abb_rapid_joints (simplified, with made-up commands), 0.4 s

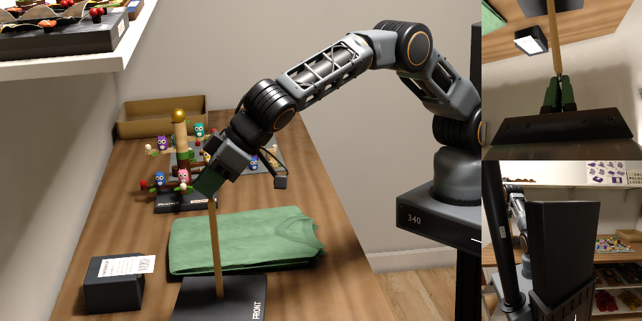R joints 2 39 64 -34 47 55, 719 -101 1123, 51 -43 -75, 64 76 0, 5. Torso joints 524. Base. Camera 1385 857 1594, -58 -74 -34, -77 64 -8
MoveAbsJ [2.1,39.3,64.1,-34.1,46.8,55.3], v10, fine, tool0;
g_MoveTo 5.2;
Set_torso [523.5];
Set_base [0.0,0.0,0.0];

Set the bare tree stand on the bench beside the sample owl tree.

MoveAbsJ [6.6,25.8,80.0,-32.6,41.5,51.0], v200, fine, tool0;
g_MoveTo 0.0;
